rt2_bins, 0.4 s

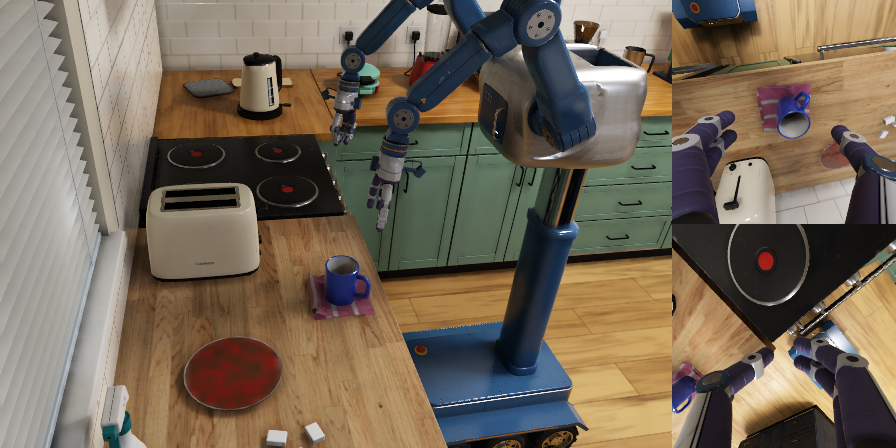R 559 -171 189, 13 13 -98, -63 -76 -18, 21, tips 0 -20 145, 12 18 147, -12 18 146. L 562 286 214, 18 12 -98, 16 98 15, 106, tips 0 62 146, 12 -61 147, -12 -61 147. Camera 908 1398 931, -18 -82 -54, -98 19 5

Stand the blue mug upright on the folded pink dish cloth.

1 128 128 128 128 128 128 212 128 128 128 128 128 128 128 128 128 128 128 128 128 128 128 40 128 128 128 128 128 128 128 128 128
